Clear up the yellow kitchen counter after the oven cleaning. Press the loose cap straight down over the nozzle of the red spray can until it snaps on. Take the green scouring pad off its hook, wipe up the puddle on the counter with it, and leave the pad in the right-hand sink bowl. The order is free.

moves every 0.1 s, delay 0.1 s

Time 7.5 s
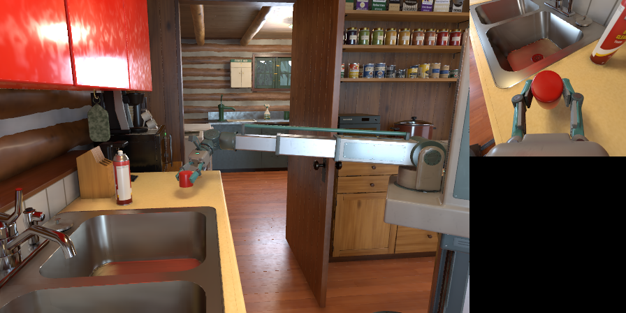C512 R453571519457551425413500550049e502544557

R460439495500521501500
R457440494499523501500
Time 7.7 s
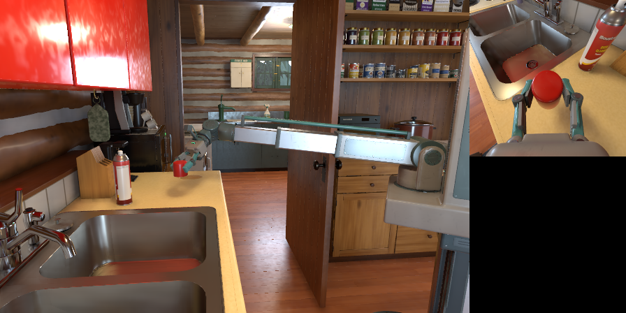C512 R449563518451551429417500556049e501540555

R457442495499524501500
R458444496500523501500
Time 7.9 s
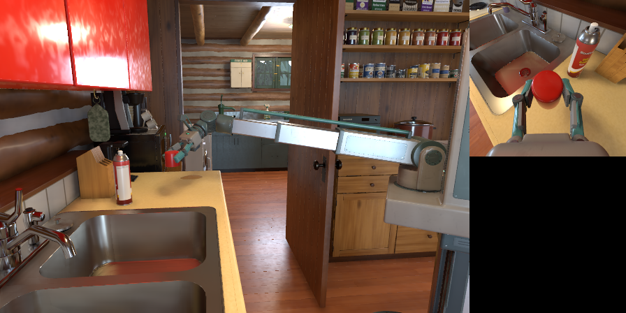C512 R440552517441550437428500569049e498527550

R464452496500520501500
R472461497500515501500
